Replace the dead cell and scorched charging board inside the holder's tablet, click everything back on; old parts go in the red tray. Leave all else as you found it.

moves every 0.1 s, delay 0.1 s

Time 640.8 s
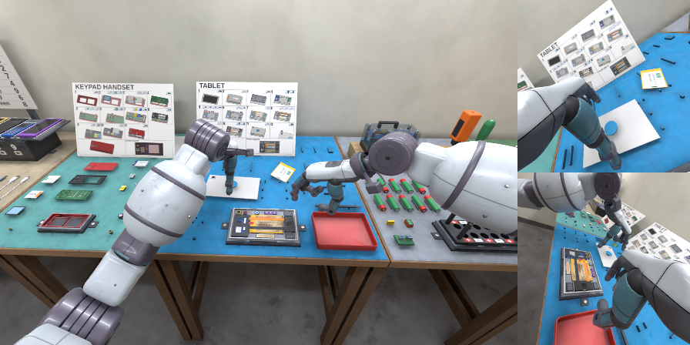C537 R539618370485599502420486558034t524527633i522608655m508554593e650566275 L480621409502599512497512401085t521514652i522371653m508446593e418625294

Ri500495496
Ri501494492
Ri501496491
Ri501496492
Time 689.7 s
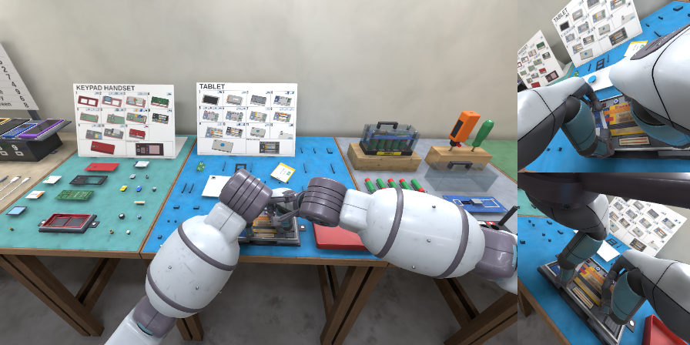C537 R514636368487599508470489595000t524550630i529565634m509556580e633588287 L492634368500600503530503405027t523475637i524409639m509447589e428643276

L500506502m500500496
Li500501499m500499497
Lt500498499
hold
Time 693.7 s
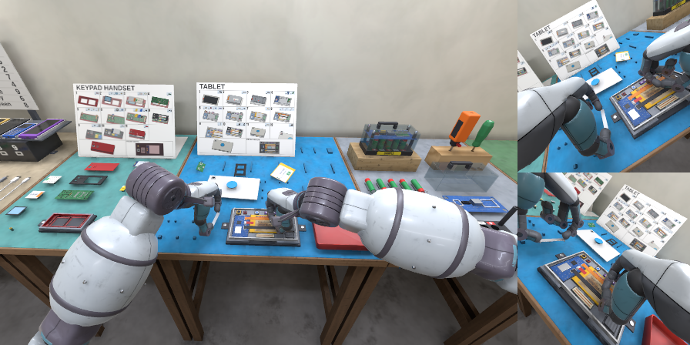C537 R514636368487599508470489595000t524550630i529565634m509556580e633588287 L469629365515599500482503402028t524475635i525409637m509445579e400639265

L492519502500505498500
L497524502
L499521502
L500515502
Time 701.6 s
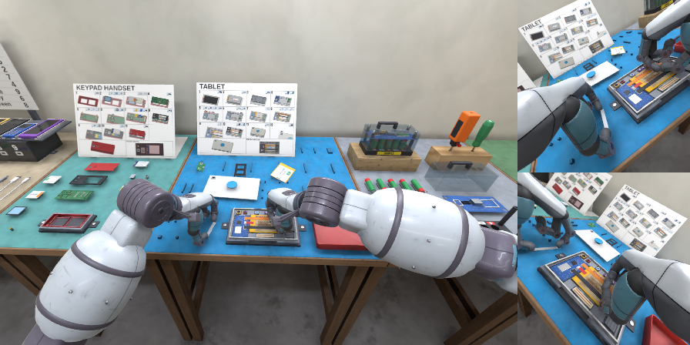C537 R514636368487599508470489595000t524550630i529565634m509556580e633588287 L466638365517598499476503403028t524475635i524409637m509445579e395641256

hold
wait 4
Lt500497499i500502499
Lt500499500i500501500
Lt500501501i500500501
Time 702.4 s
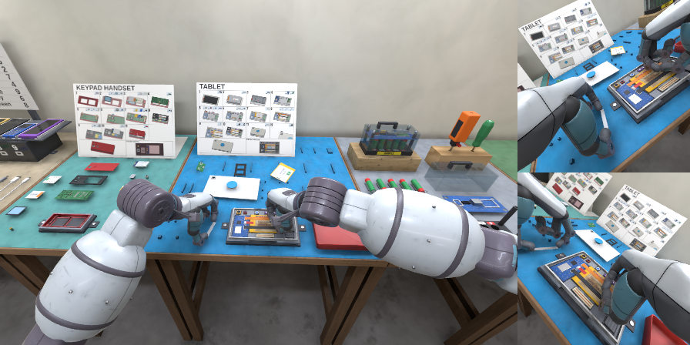C537 R514636368487599508470489595000t524550630i529565634m509556580e633588287 L466638365517598499476503403028t524475635i524408637m509445579e395641256

Lt499501502i499499502
L500502502t499502503i499498503
Lt499502503i499498503
Lt499501502
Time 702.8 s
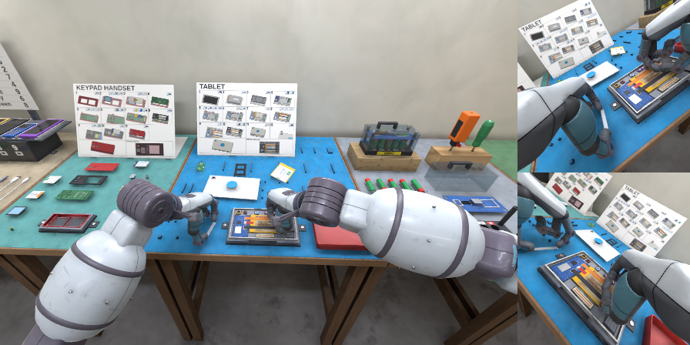C537 R514636368487599508470489595000t524550630i529565634m509556580e633588287 L466638365517598499476504403029t524476637i524407639m509445579e395641256

Lt499502502
Lt499503502
L500504503t499504502
Lt499505502
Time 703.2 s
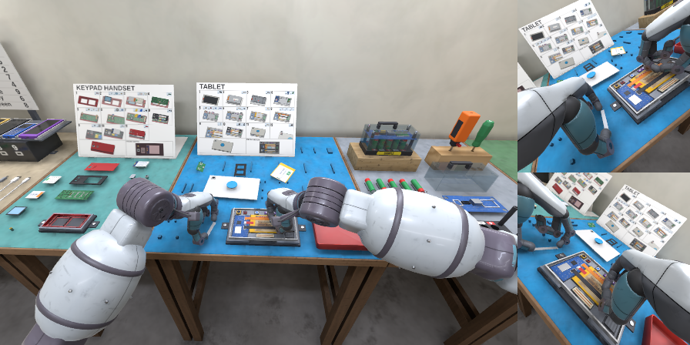C537 R514636368487599508470489595000t524550630i529565634m509556580e633588287 L466638365517599499476503403029t523475638i523406641m509445579e395641257

Lt498505503
hold
Lt498506502
hold
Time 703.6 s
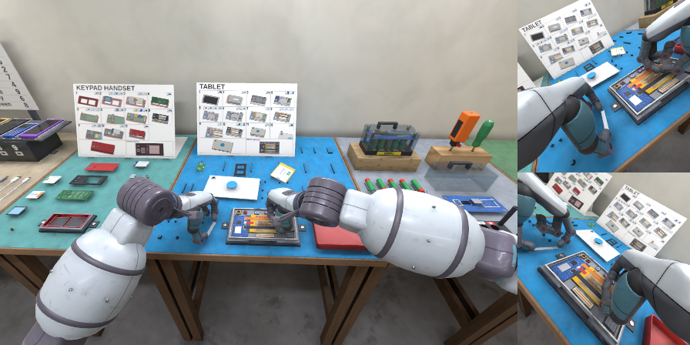C537 R514636368487599508470489595000t524550630i529565634m509556580e633588287 L466637365517599499476503403030t523476639i523406641m509445579e395641257

hold
hold
Lt499506501
hold
Lt499507500
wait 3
Lt500505500
Lt499504500
hold
Lt499502499
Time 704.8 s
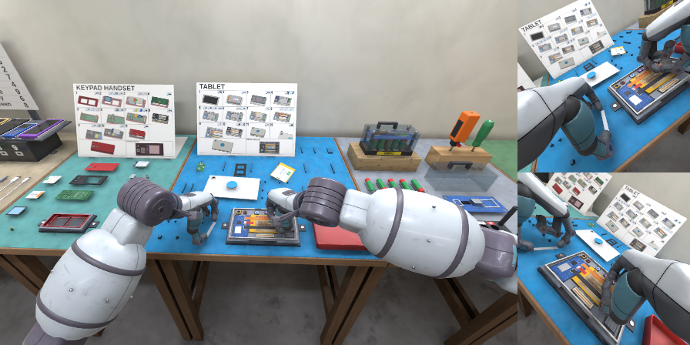C537 R514636368487599508470489595000t524550630i529565634m509556580e633588287 L466638365517599499476503403033t523479637i523406641m509445579e395641257

Lt499501499
hold
hold
Lt501499502i500501500
Lt501499503
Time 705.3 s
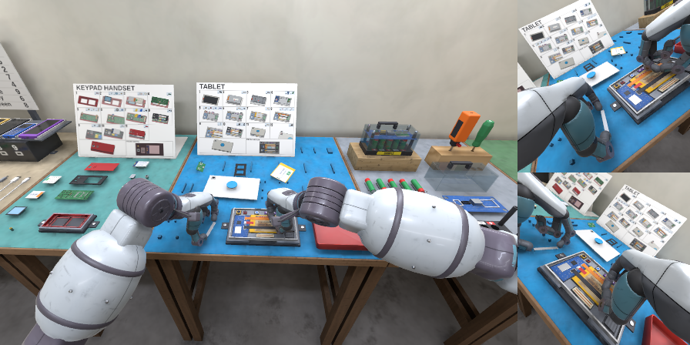C537 R514636368487599508470489595000t524550630i529565634m509556580e633588287 L466638365517598499476504403033t522479636i523406641m509445579e395641257

Lt501498502
Lt501499502
Lt502499502
hold
Lt502499502
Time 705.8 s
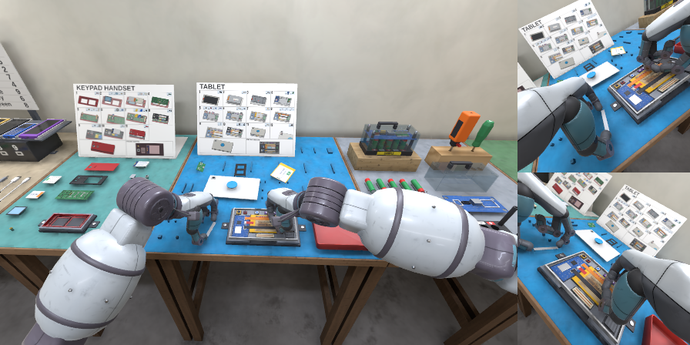C537 R514636368487599508470489595000t524550630i529565634m509556580e633588287 L465637365517599499476503403032t523478638i523407641m509445579e395641257

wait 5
Lt502500501
hold
hold
Lt502499500
hold
hold
Lt502499500
hold
hold
Lt502498500
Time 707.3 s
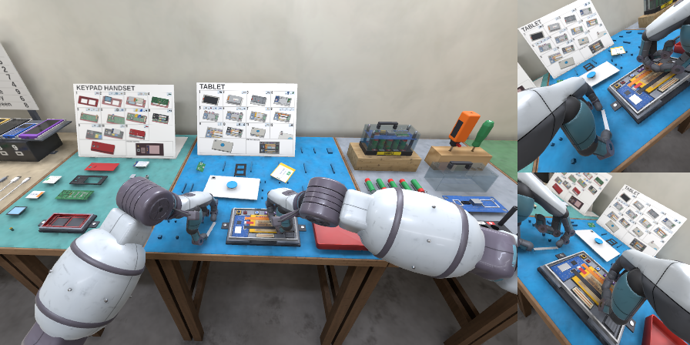C537 R514636368487599508470489595000t524550630i529565634m509556580e633588287 L465637365517599499476503403031t523477638i523407641m509445579e395640257

hold
hold
Lt501498500
hold
hold
Lt501499500
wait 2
Lt500499500
hold
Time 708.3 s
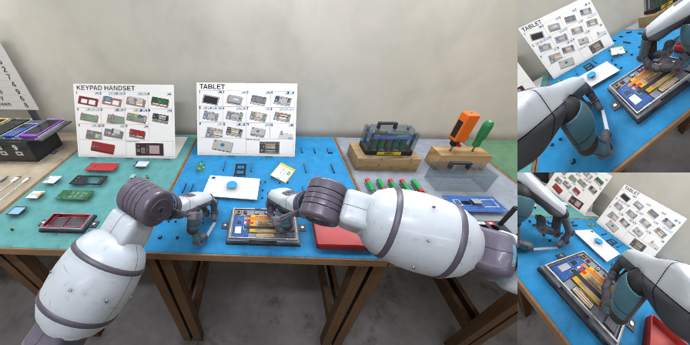C537 R514636368487599508470489595000t524550630i529565634m509556580e633588287 L466638365517599499476503403031t523477637i523407641m509445579e395641257

hold
Lt499499500
hold
hold
Lt499499500
hold
Lt498499500
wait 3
Lt498499500
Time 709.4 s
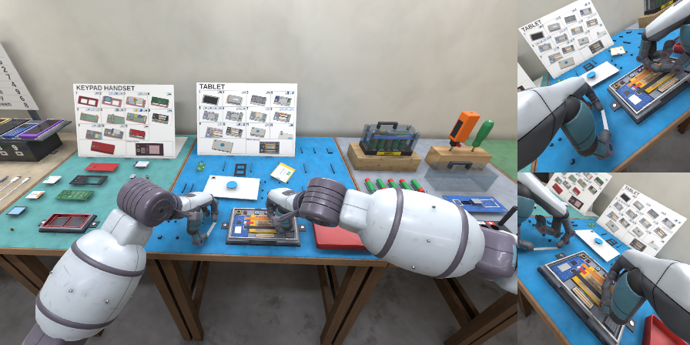C537 R514636368487599508470489595000t524550630i529565634m509556580e633588287 L466638365517599499476503403031t522477637i523407641m509445579e395641257

hold
hold
hold
Lt498499500
hold
hold
hold
Lt498499500
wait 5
Lt498500500
hold
hold
L499501503
L499497503i500499500
L500492503t502501501m500501502
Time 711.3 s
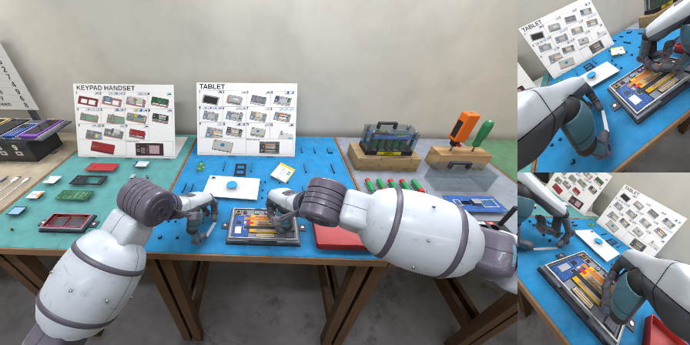C537 R514636368487599508470489595000t524550630i529565634m509556580e633588287 L465637365517599499476503403030t520476637i524407641m509445579e395641257

L500488502t503503502i500498500m500501507
L500490502m500500507
Lt502502502m500500508
Lt501501501i500499500m500500507
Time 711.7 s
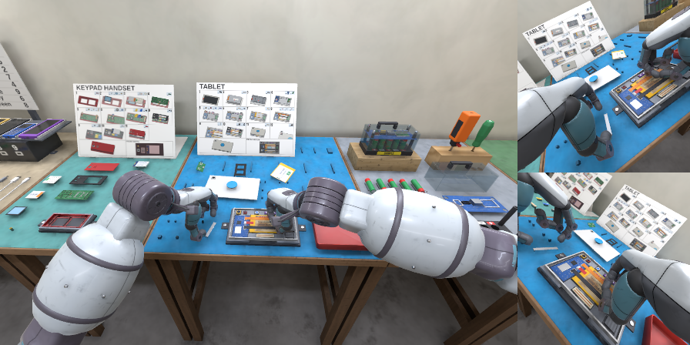C537 R514636368487599508470489595000t524550630i529565634m509556580e633588287 L465633365517599499476504403033t522479639i523405641m509445585e395640259

Lm500500506
L500502503
hold
hold
hold
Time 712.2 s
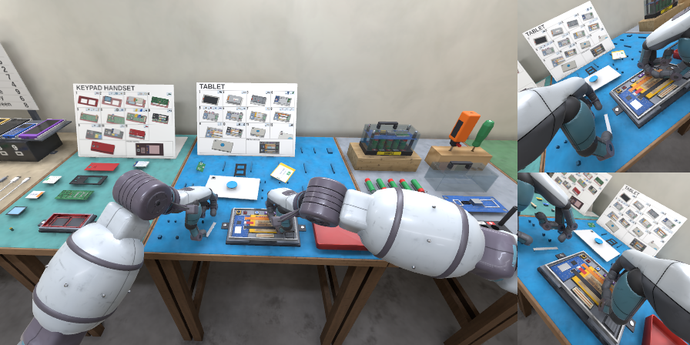C537 R514636368487599508470489595000t524550630i529565634m509556580e633588287 L466633365517598499476503403034t523480640i523404641m509445593e395639259

Lm500500501
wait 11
R500506501e500498501 L502494503500502500500t500498496i500501497
R501493501499501499500m500500499e501493504 L505486503500505500500t501495494i501504494
R503483501500503499500t501496504i499503502m500500502e500491505 L510488502501510500500i501504495
R505476499500506498500t500484505i497519504m500499508 L515495500502515501500t501496497i501504497
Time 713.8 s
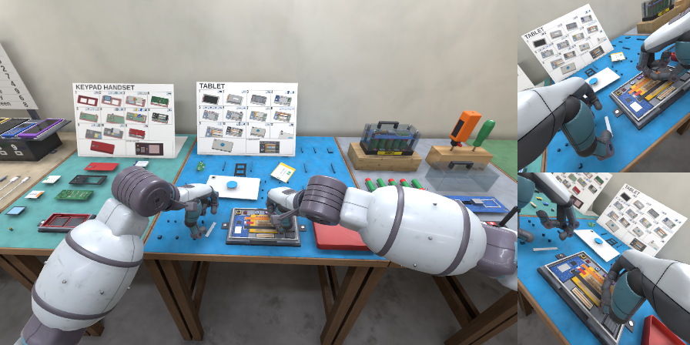C537 R514634367487599507471490595000t524550632i528564635m509556579e633586286 L467629365517598499473504404031t523477636i524406638m509445593e394638261

R509482498499511497500t498476506i495529505m500500510 L518499499502518501500i500504500
R512493499498515496500t498476505i496526504 L519500499502518500500i501505500
R513501500497516496500t499484502m500500507 L518502501502518500500t500499500i501505500
R513501500497516496500t501492501 L518501501502518500500t500497500i501505500
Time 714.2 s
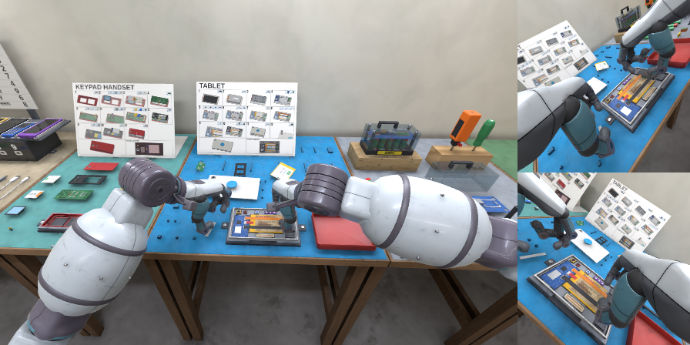C537 R519627367493600507488493599028t522526639i524593641m509555589e632584289 L474628364515599498448506415024t524474633i525412635m509445593e394635267

R512501499497515495500t501497500e491499508 L518500500502518501500t500495500i501505500
R511501499498514495500e492498508 L519500500502518501500i500505500
R508504500499511496500 L519500500502518500500t500496500i500505500
R505509500499506498500 L518501500502518500500t500497500i500505500
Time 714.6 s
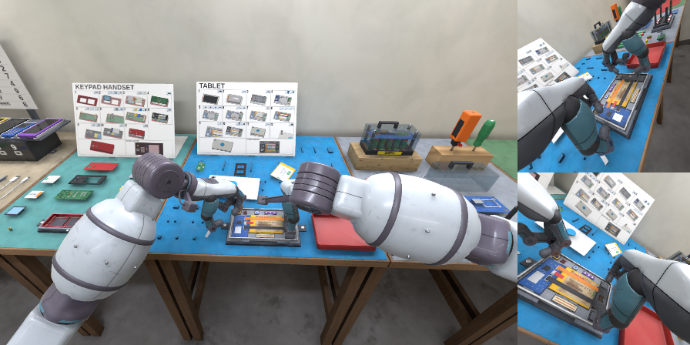C537 R524628367498600504507496600034t523521639i523595641m509555593e629584291 L481628365513599497430507429017t524470633i526418635m509445593e395632271

R502507500499503499500 L518501500502518500500t500497500i501505500
L518500500502518500500t500497500i501505500
L518500500502518501500t500496500i501505500
L518500500502518501500t500496500i501505500
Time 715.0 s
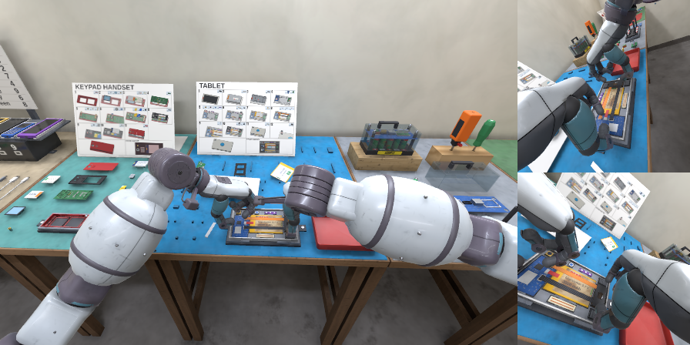C537 R525630366500600503513497599034t523521639i523595641m509555593e628585292 L489628364511599497413509451011t524466634i527424635m509445593e398630277

L519501500502518501500t499496500i500505500
L519500500502518500500t499496500i500505500
L518499500502518500500t500496500i500505500
L517500499502518501500t500495500i500505500
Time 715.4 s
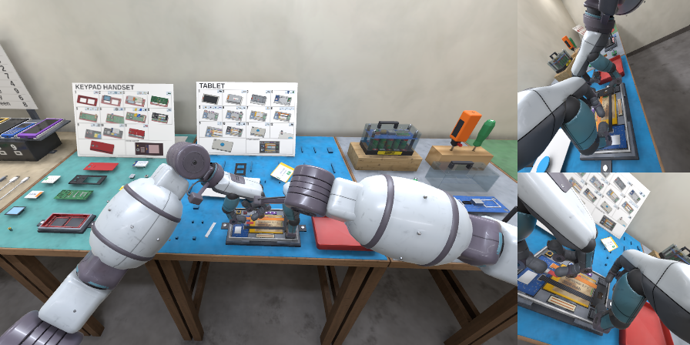C537 R525630366500600503513497599034t523521639i523595641m509555593e628585292 L497628365509600498403508476003t524461634i527430636m509445593e403627285

L516500500502516501500t500495500i500504500
L513502500502513501500t500495500i500502500
L509504500501509500500t500495500
L505508500500505500500t500495500
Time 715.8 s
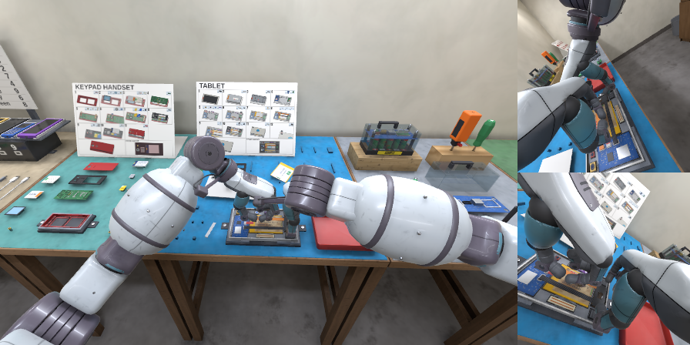C537 R525630366500600503513497599034t523521639i523595641m509555593e628585292 L503628364507600499400507500000t524456634i528435636m509445593e408623291

L502511500t500495499
L500514500t500499499i500501499
L500512500t501497498i501503498m500500498
L500509500t501499499m500501496
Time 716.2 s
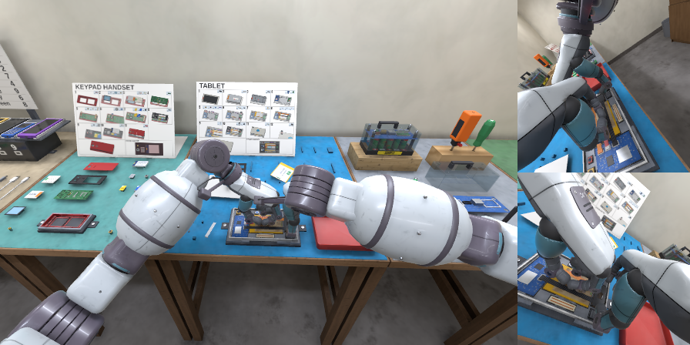C537 R525630366500600503513497599034t523521639i523595641m509555593e628585292 L505633364507600499400507504000t524452634i528434636m509445593e410625291

L500508500i500502499
L500510500m500500496
L500513500t500497499i500503499m500500497
L500516500t501495498i501505498m500500496
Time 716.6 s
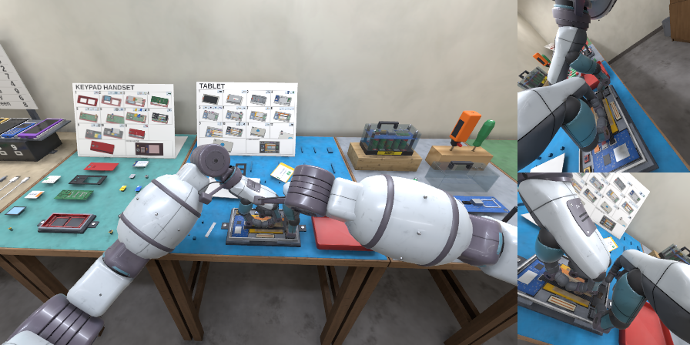C537 R525630366500600503513497599034t523521639i523595641m509555593e628586292 L505635365508600499400508504000t524452632i528435634m509446589e410625291

L500516499i501505499m500500496
Lm500500496
L499515499m500500496
hold
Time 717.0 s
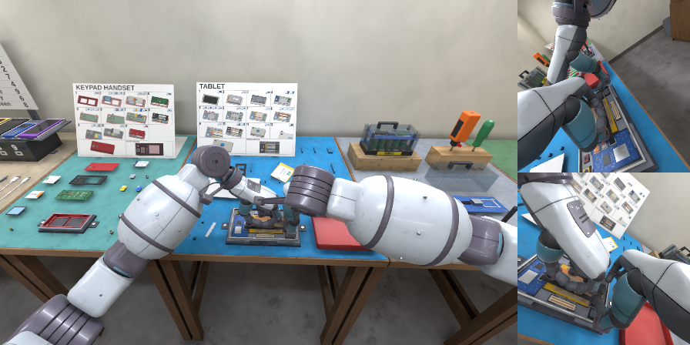C537 R525630366500600503513497599034t523521639i523595641m509555593e628586292 L505635365508600500400508504000t524451631i528436633m509446584e410625291

Lm500500497
hold
R500501502 Lm500499498
R500501503
hold
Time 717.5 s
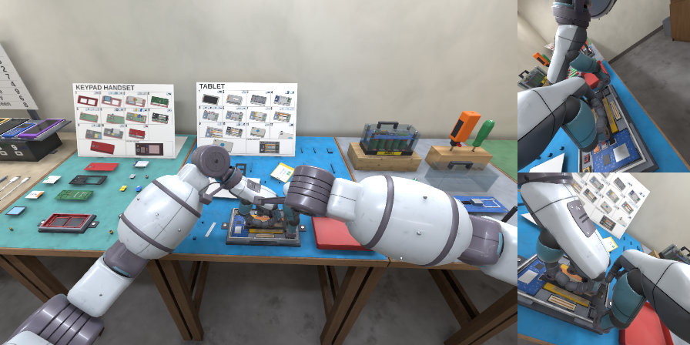C537 R525630367500600503513497599034t523521639i523595641m509555593e628586292 L505635365508600499400508504000t524451631i529436633m509445580e410625291

hold
hold
R500506502
R500510502
R501511501 Lm500499499
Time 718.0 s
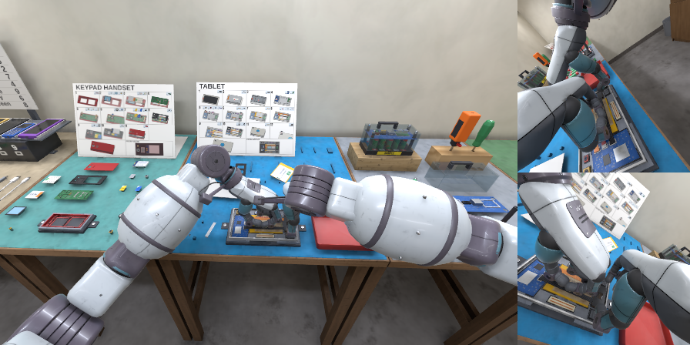C537 R525631367500600503513497599034t523521639i523595641m509555593e628587292 L505635365508600499400508504000t524451631i529436633m509445579e410625291

R501508501t500502496i500499497
R500506501t500502499i500499500
Rt500504499i500497500m500500498
R500504502t501506499i501494499m500499496
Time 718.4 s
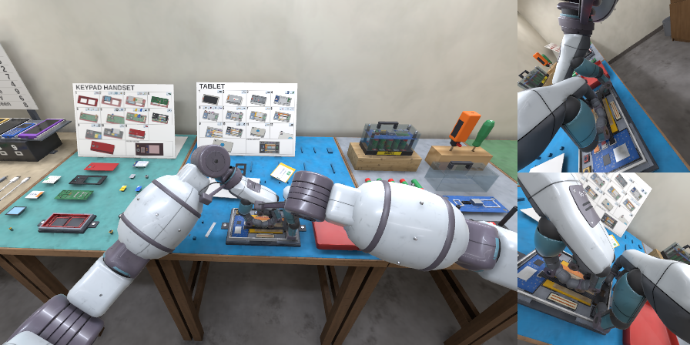C537 R525634367500600503513497599032t523522636i524594639m509555593e628587292 L505635365508600499400508504000t524451631i529436633m509444579e410625291

R500505501i501495499
Rt501503499i500499499m500500496
R500504503m500500496
R500504503
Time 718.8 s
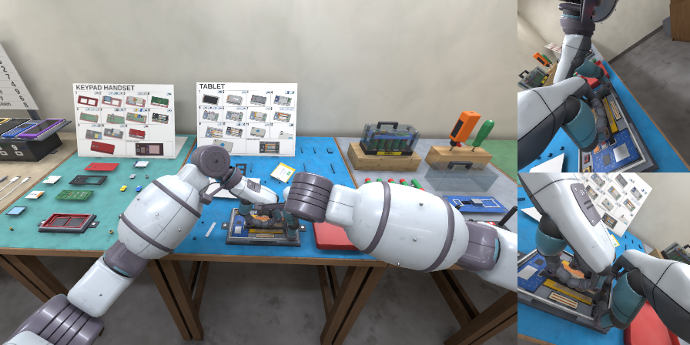C537 R525634367500600503513497599027t524524636i524590639m509554589e628588291 L505635365508600499400508504000t524451631i529436633m509444579e410625291

Rm500500497
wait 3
R500503502m500500501
hold
R500502502
R500501503
R500500503t500502499i500499499
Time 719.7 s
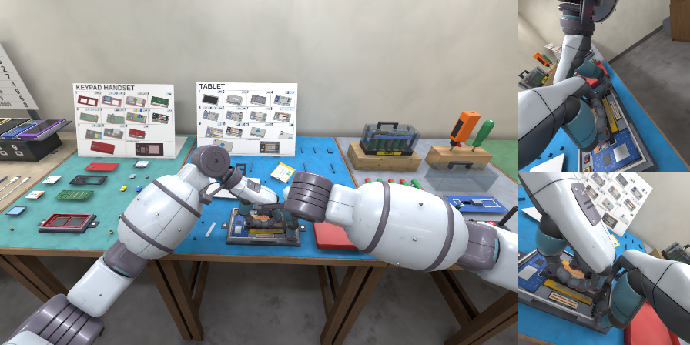C537 R525634367500600503513497599028t523524636i524591638m509554585e628588292 L505635365508600499400508504000t524451631i529436633m509444579e410625291

hold
R500500502t500502499
R500498502t501503499m500500499
R500496502t501504498i500499499m500500498
R500493502i500498499m500501497
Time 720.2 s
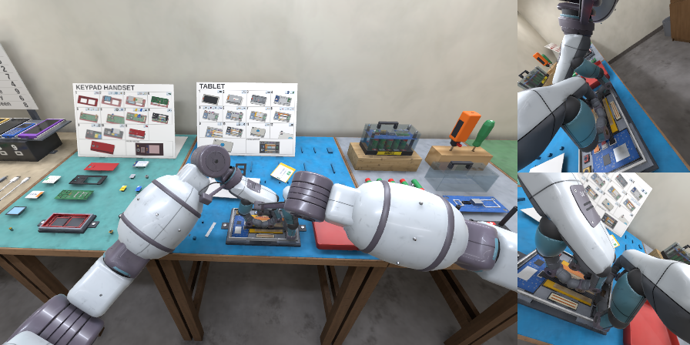C537 R525633367501600503513497599027t524525636i524590637m509554585e628587292 L505635365508600499400508504000t524451631i529436633m509444579e410625291

R501493501t500505498i500498499m500501497e501493503
R500493501t500507498i501494497
R500496502t500504499i501496498
R500499502t500503499m500499501
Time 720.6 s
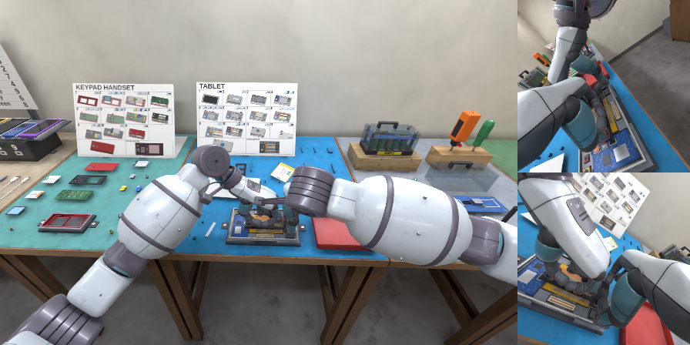C537 R525630367500600503513497599021t524530633i525587636m509555582e628585292 L505635365508600499400508504000t524451631i529436633m509444579e410625291

Rt500502500m500499502
Ri500499500m500499503
Rt500502500i500498500m500500502
hold
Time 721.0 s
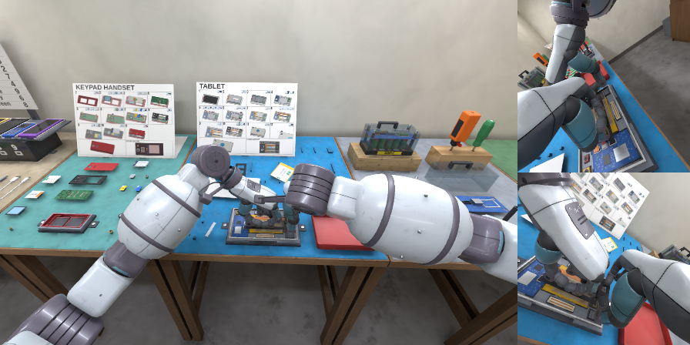C537 R525629367500600503513497599015t524534633i526584634m509554584e628585293 L505635365508600499400508504000t524451631i529436633m509444579e410625291

Rt500502499i500498499
Ri500498500
R500502502t500502500
Ri500498500
R500502501t500502500
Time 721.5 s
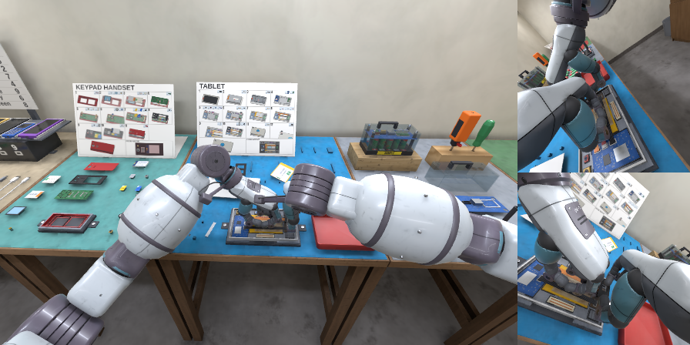C537 R525629367500600503513497599012t524536632i526581634m509554585e628585293 L505635365508600499400508504000t524451631i529436633m509444579e410625291

Ri500498500
R500503501t500500501i500500501m500500501
R498504500499501500500t499493503i499506503m500500504
R498505500t498487505i497513505m500500507
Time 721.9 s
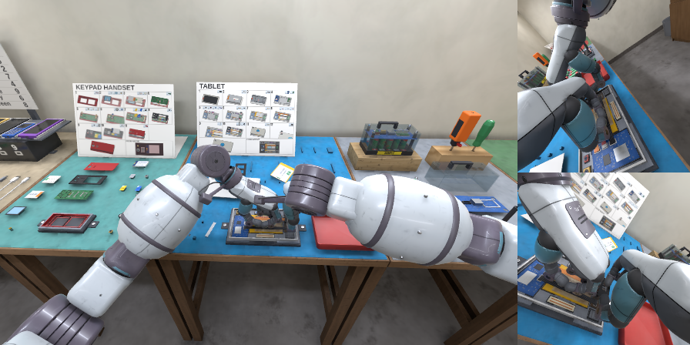C537 R525630367500600503513497599010t524537633i526580635m509554585e628586293 L505635365508600499400508504000t524451631i529436633m509444579e410625291

R498503501500501500500t497486505i497515505m500500507
Rt497487504
R500501501t498491502
Rt500497501
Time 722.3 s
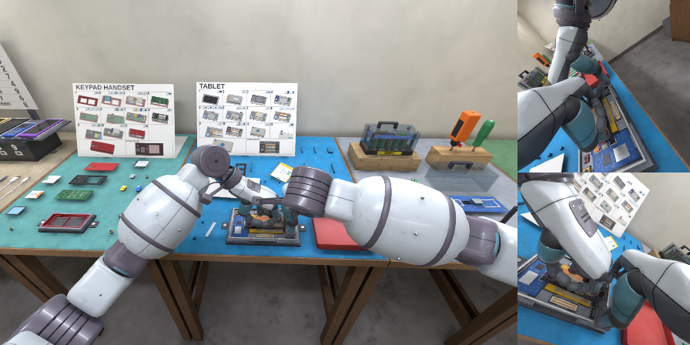C537 R525630366500600503514497599034t521521639i523595640m509554593e627586293 L505635365508600499400508504000t524451631i529436633m509444579e410625291

Rt501501500
hold
Rt502501499
hold
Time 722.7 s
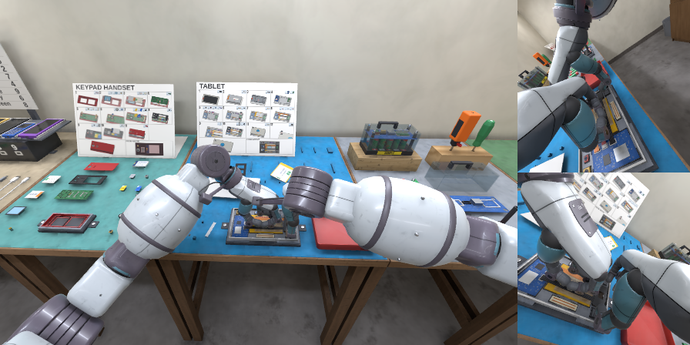C537 R525630366500600503514497599034t522521639i523596640m509554593e627586293 L505635365508600499400508504000t524451631i529436633m509444579e410625291

R501504502t501500500
R502508502
R502511502500501500500
R501510501
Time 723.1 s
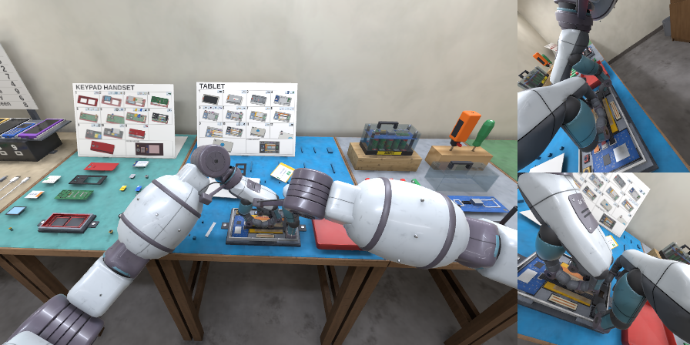C537 R525632366501600503514497599034t523521639i523596640m509554593e627587292 L505635365508600499400508504000t524451631i529436633m509444579e410625291

R500508501t500502498i500499500
R500508501t500502500i500497499m500500499
Rt500504500i501494499m500499496
R500507501t500507499i501492498
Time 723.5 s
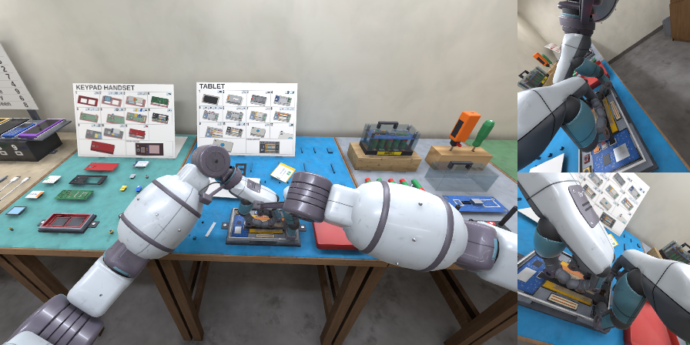C537 R525634367500600503515497599031t523523637i524595639m509554592e627588292 L505635365508600499400508504000t524451631i529436633m509444579e410625291

R500507501t500502500i500497500m500500496
Rt501501500i500499499m500500496
hold
R500505502t501501500m500501497
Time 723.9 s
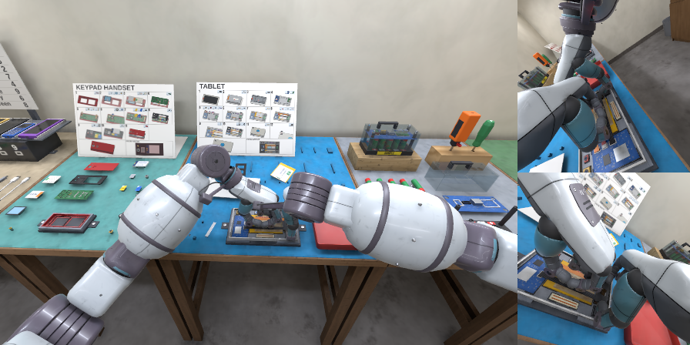C537 R525634366500600503515497599028t523525636i524592638m509554586e627588292 L505635365508600499400508504000t524451631i529436633m509444579e410625291

R500504502t501501499i500499499
R500503502
hold
R500501501t500502499i500499499
